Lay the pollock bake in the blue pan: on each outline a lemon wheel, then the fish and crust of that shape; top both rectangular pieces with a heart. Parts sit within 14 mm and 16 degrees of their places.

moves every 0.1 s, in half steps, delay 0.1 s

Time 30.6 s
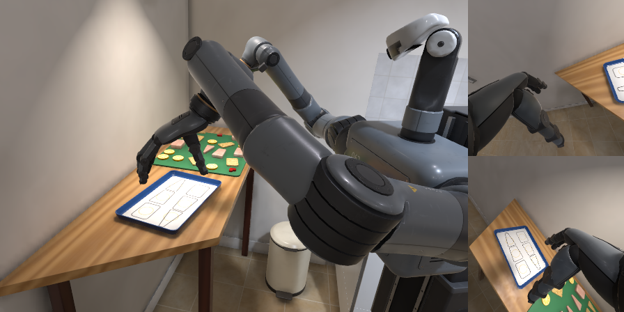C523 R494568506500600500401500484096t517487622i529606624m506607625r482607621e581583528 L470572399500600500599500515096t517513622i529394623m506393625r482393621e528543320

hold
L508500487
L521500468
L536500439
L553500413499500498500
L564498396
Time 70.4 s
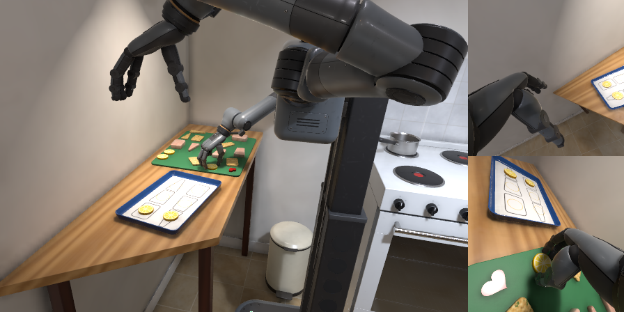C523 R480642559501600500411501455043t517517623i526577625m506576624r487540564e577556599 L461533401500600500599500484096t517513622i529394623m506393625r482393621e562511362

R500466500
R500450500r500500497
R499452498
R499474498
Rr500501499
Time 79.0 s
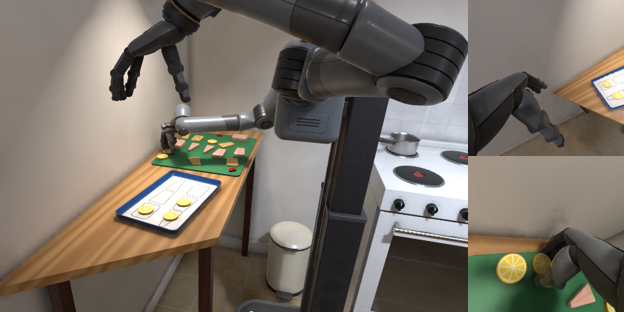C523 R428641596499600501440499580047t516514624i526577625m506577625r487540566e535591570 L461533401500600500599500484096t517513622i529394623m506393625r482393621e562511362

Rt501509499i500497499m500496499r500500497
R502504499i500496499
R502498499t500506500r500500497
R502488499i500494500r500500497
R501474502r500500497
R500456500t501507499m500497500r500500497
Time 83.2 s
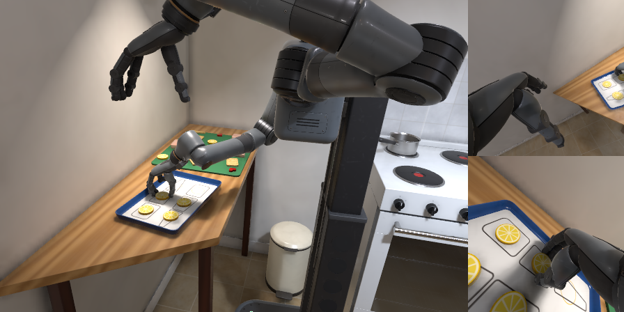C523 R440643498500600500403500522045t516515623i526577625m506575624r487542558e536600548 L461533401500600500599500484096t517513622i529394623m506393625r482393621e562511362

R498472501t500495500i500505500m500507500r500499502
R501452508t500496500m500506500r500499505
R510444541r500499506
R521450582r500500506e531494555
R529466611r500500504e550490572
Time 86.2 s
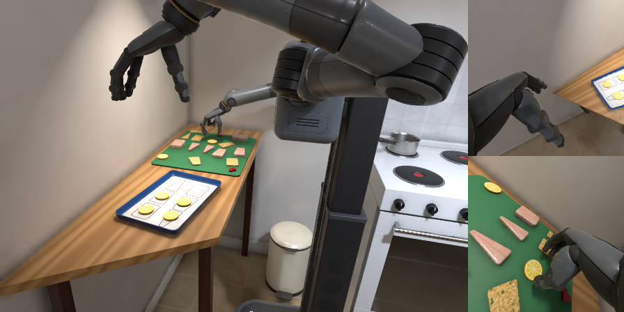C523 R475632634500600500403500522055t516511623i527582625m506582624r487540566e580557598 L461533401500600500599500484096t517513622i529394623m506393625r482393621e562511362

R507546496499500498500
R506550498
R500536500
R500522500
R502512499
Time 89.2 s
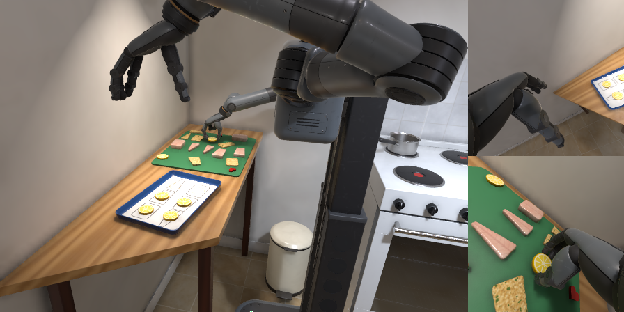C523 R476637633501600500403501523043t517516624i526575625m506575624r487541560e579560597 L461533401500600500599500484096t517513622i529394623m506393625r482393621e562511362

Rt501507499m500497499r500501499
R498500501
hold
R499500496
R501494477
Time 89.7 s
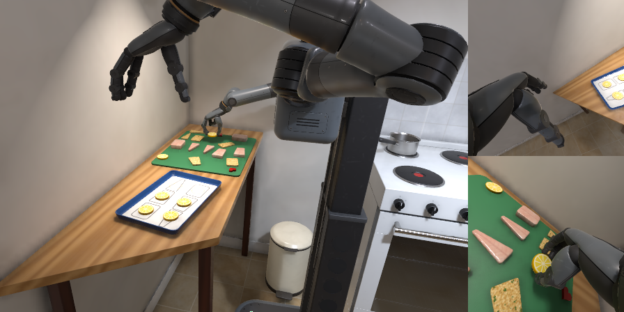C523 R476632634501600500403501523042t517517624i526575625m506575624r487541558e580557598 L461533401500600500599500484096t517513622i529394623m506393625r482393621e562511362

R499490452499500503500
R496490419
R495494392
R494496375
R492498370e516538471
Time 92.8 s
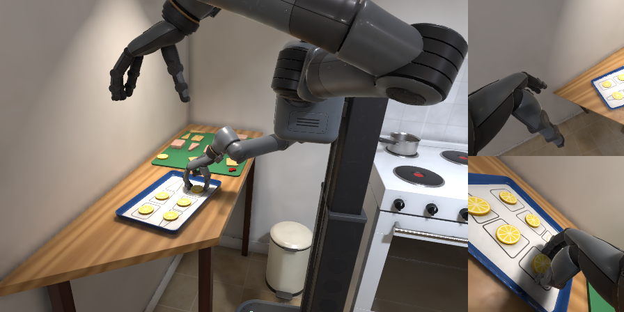C523 R470643511500600500403500523044t516515624i526576625m506575624r487542558e570599556 L461533401500600500599500484096t517513622i529394623m506393625r482393621e562511362

R500492500t500497500i500503500m500503500
R498472501t500496500i501506500m500505500r500499503
R494452508500502500500i500504500r500498506
R477446537500510500500m500503500r500498507
R454452570500520500500
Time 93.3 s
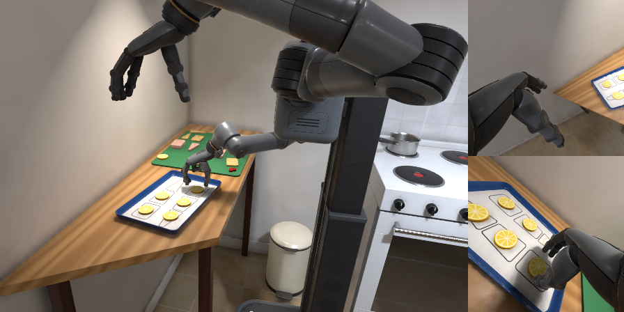C523 R469637512500600500403500523054t516511624i527582625m506581624r487541561e569600556 L461533401500600500599500484096t517513622i529394623m506393625r482393621e562511362

R436470593502526499500r500500503e457502510
R428486607502530499500e451500512
R426496613500532500500e449500511
R426500613500532500500e446500508
R427502609502532499500e441496507
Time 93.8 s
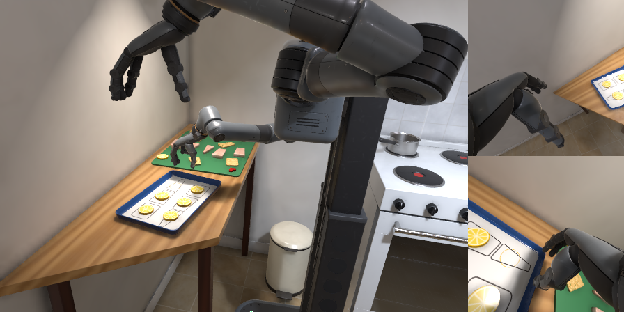C523 R453629536500600500411500546055t516511624i527582625m506582624r487540566e558600558 L461533401500600500599500484096t517513622i529394623m506393625r482393621e562511362

R428502611502532499500e436492509
R429502608503532501500e434490512
R430502606501532502500e432486512
R437504595501528502500
R447506581503522501500
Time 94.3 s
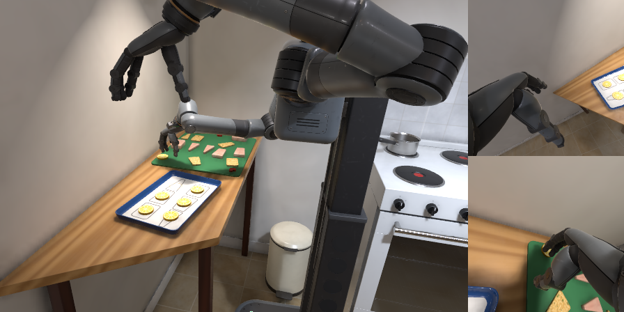C523 R434630565500600499428501570055t516511624i527582625m506582624r487540566e541598560 L461533401500600500599500484096t517513622i529394623m506393625r482393621e562511362

R458510563503518501500
R469510546502514499500
R485508524
R494502508501502502500
R501500502
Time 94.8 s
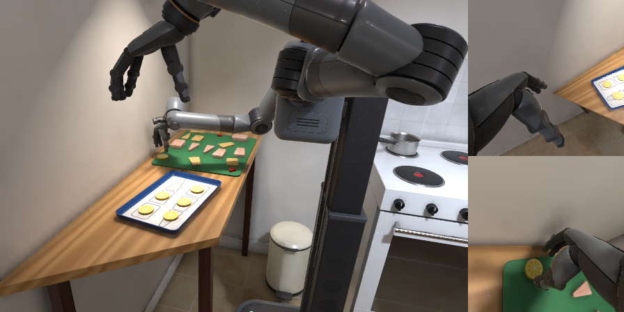C523 R424631581501600499440501580055t516511624i527582625m506582624r487540566e530594562 L461533401500600500599500484096t517513622i529394623m506393625r482393621e562511362

hold
hold
hold
R499524498
R501546497
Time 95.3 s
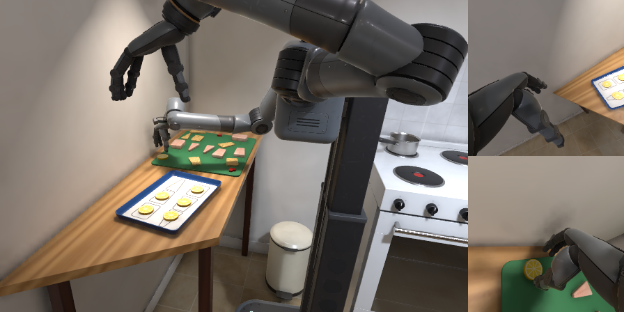C523 R424631581500600500440500580055t516511624i527582625m506582624r487540566e530594562 L461533401500600500599500484096t517513622i529394623m506393625r482393621e562511362

R501548497
R502536499500500500500
R502524499
R502514499
R500506500
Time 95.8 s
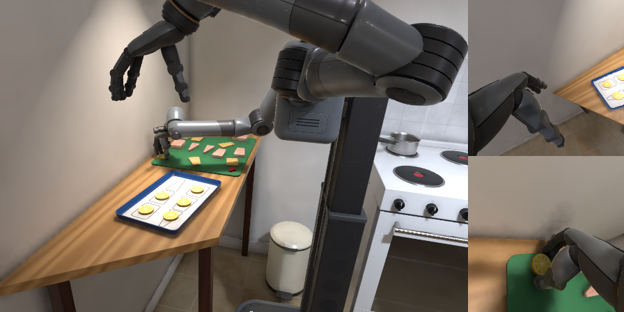C523 R424641581500600500440500580055t516511624i527582625m506582624r487540566e531595560 L461533401500600500599500484096t517513622i529394623m506393625r482393621e562511362

hold
Rm500501501
Rt501500500
Rt501503500i500497500m500498501
Rt500505500i500495500m500496501
Rt500505500m500495501
Rt500505500i500495500m500495500
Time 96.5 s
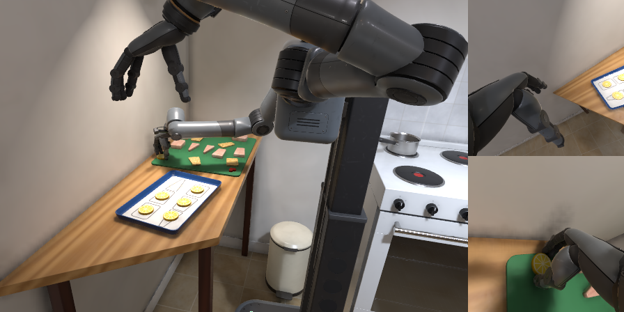C523 R423641581499600500440499580050t517513624i526579625m506581625r487540566e530595560 L461533401500600500599500484096t517513622i529394623m506393625r482393621e562511362

Rt500504500i499494500m500495500
Rt500499500i500499500m500495500
Rm500495500
Rm500495500
Rt500501500i500498500m500499500
Rt500506499i500496499
Rt501508499i500495499m500498499r500500497
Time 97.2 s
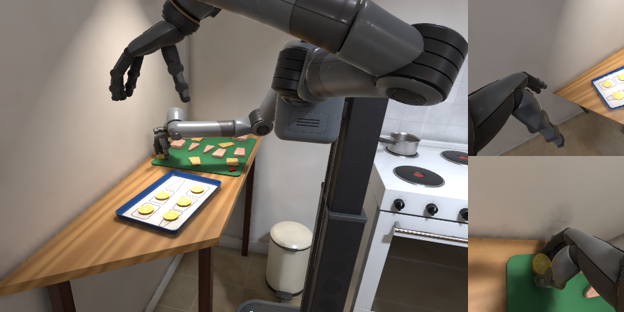C523 R423641581500600500440500580046t517513624i526577625m506574624r487540566e530595560 L461533401500600500599500484096t517513622i529394623m506393625r482393621e562511362

R502502499
R502498499r500500497
R502488499t500505500r500500497
R502474499r500500497
R502454499t500506500i500495500m500496500r500500497
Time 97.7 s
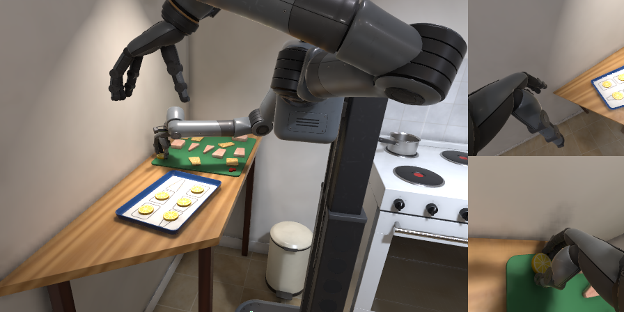C523 R424640581500600500440500580043t517516623i526576625m506574624r487540562e530595560 L461533401500600500599500484096t517513622i529394623m506393625r482393621e562511362

R500444500
R498462501r500501498
R498486501
hold
hold
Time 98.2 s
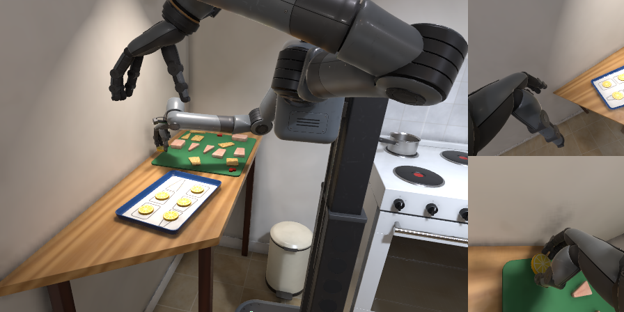C523 R424631581500600500440500580042t516515624i526575625m506573625r487541559e530594561 L461533401500600500599500484096t517513622i529394623m506393625r482393621e562511362

R509498478e506502500
R519496451
R533498421502500499500
R539498398
R544498382
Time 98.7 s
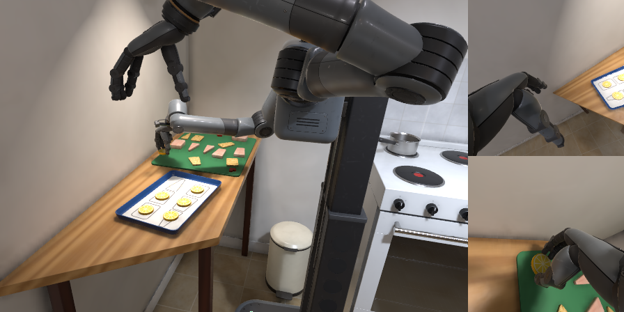C523 R429631569500600500440500580042t516515624i526575625m506573625r487541559e533596559 L461533401500600500599500484096t517513622i529394623m506393625r482393621e562511362

R547498376e528520457
R549498376e523514467
R548502378e514508478
R545508383e507504483
R544516392497500499500e500502487
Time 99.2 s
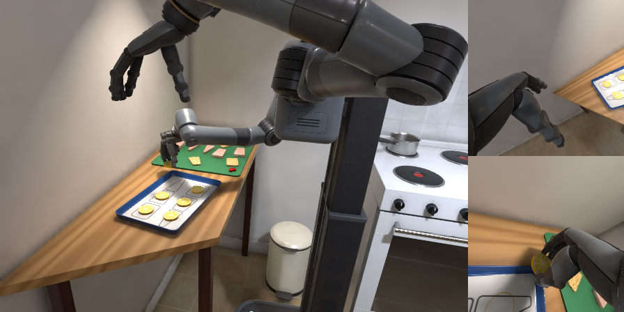C523 R441631536500600501440499580042t516515624i526575625m506573625r487541559e540601549 L461533401500600500599500484096t517513622i529394623m506393625r482393621e562511362

R534528413e503504484
R525542437e504504482
R514546466e499500498
R505542490e493496517
R501528502e492496515
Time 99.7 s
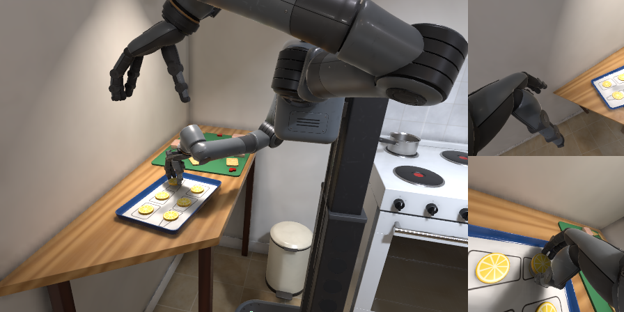C523 R448640519500600500440500580042t516515624i526575625m506573625r487541559e541601546 L461533401500600500599500484096t517513622i529394623m506393625r482393621e562511362

R501516502
hold
hold
hold
hold
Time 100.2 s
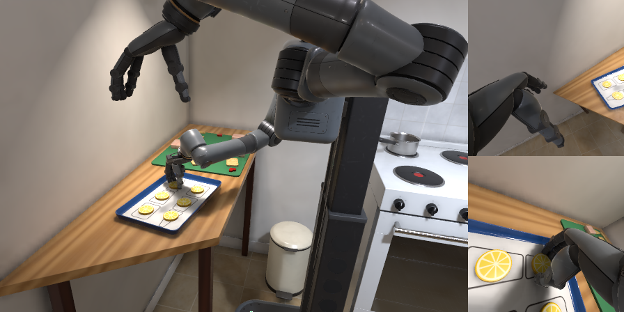C523 R448643519500600500440500580042t516515624i526575625m506573625r487541559e540601548 L461533401500600500599500484096t517513622i529394623m506393625r482393621e562511362

Ri500497499m500498499r500501499
R501500502t500503500i500499500m500499500
R500498500t500499500i500501500m500501500r500499500
R500496500t500499500i500501500r500499501
R498496501t500498500i500502500m500502500
R498492501t500498500i500503500m500503500
R498470501t500496500i500505500m500505500
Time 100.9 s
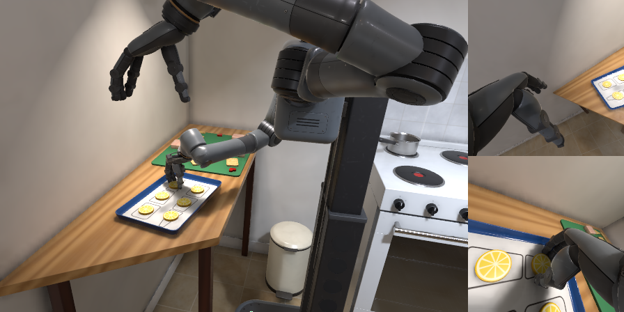C523 R448643519500600500440500580045t516514624i526576625m506574625r487541559e540601548 L461533401500600500599500484096t517513622i529394623m506393625r482393621e562511362

R498448507500498500500t500491500i501510500m500511500r500499504
R493440542500490500500t500494500r500499505
R488444582500480500500r500499506e511486564
R485464613500474500500r500500504e522478585
R483482630500470500500t501500500e533472592
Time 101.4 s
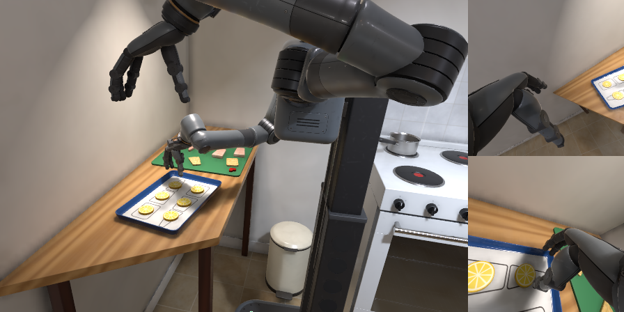C523 R447631527500600500434500575063t516506624i527586625m506586625r487540564e541600554 L461533401500600500599500484096t517513622i529394623m506393625r482393621e562511362

R480494635500468500500e538466588
R480498634501468502500r500500501e536460583
R480500634501466502500
R482500633500468500500
R482500635500468500500
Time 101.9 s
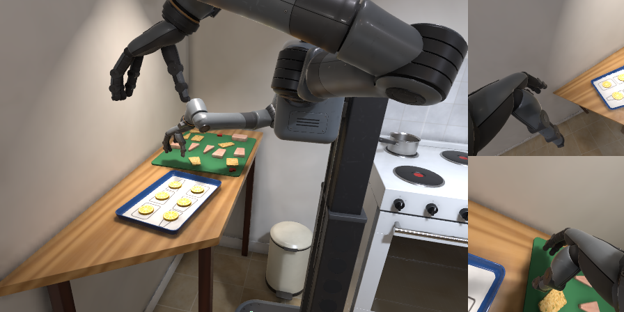C523 R441628563500600500415500552064t517506624i527587625m506586625r487540566e549590577 L461533401500600500599500484096t517513622i529394623m506393625r482393621e562511362

R482500635499468503500
R482500635499468503500
R482502628501470502500
R482502616501472502500
R485504598500476500500
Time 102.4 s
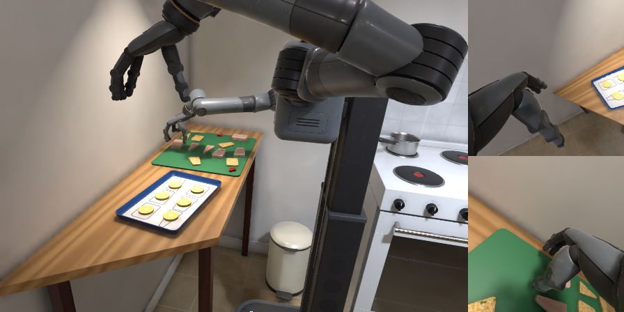C523 R437628595500600500404500527064t517506624i527587625m506586625r487540567e551576592 L461533401500600500599500484096t517513622i529394623m506393625r482393621e562511362

R490508575500482500500
R493512555501488502500
R498508530501492502500
R499502511
R500500500502500499500
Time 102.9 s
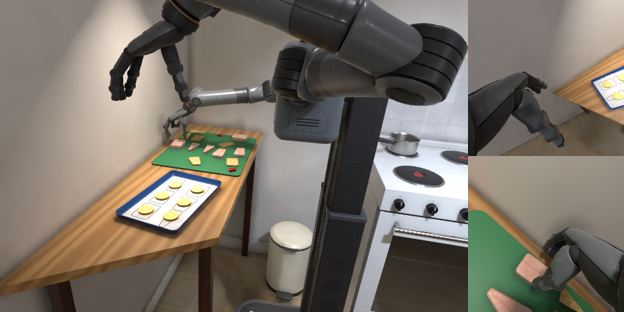C523 R434630617500600500400500509064t517506624i527587625m506586625r487540567e545569596 L461533401500600500599500484096t517513622i529394623m506393625r482393621e562511362

hold
hold
hold
hold
R504520499500506500500
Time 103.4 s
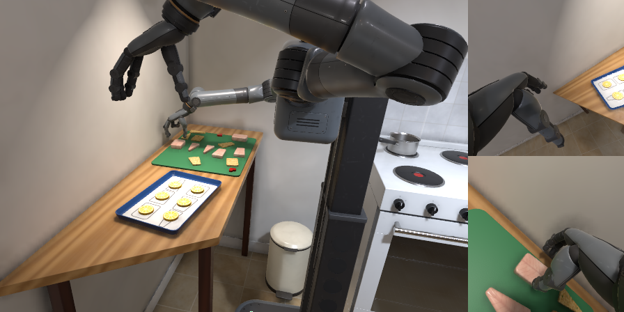C523 R434630617500600500400500509064t517506624i527587625m506586625r487540567e545569596 L461533401500600500599500484096t517513622i529394623m506393625r482393621e562511362

R508540499500512500500
R508546499499510498500
R502536499
R500524500
R500512500
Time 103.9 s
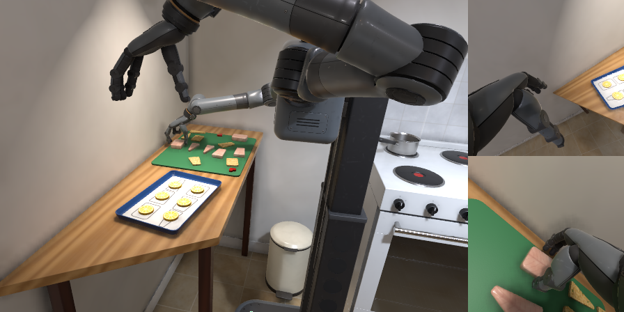C523 R435639617501600500401501515064t517506624i527587625m506586625r487540567e545573593 L461533401500600500599500484096t517513622i529394623m506393625r482393621e562511362

R500504500
hold
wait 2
Rt500504500i500496500m500495500
hold
Ri500496500m500495500
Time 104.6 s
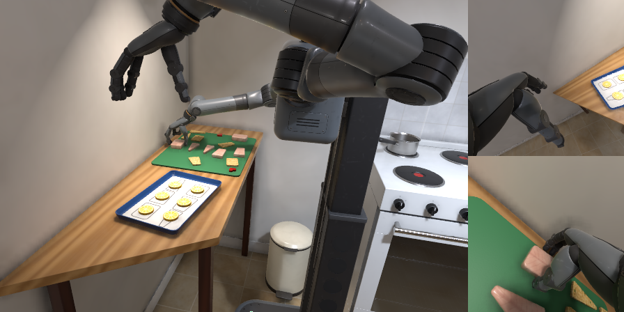C523 R435640617501600500401501515062t517507624i527586625m506585625r487540567e544574593 L461533401500600500599500484096t517513622i529394623m506393625r482393621e562511362

Rt500504500i500496500m500495500
Ri500496500m500495500
Rt500499500i500495500m500498500
Ri500495500m500501500
Ri500495500m500501500
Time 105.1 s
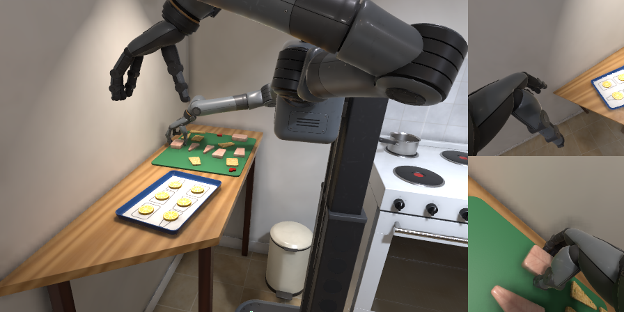C523 R435640617501600500401501515053t517510624i527580625m506579625r487540567e544574593 L461533401500600500599500484096t517513622i529394623m506393625r482393621e562511362

Rt500505500i500500499m500497500
Rt500509499i500499499m500495499r500500497
R500494500
R500482500i500497500m500496499r500500497
R500464500i500496500r500500497
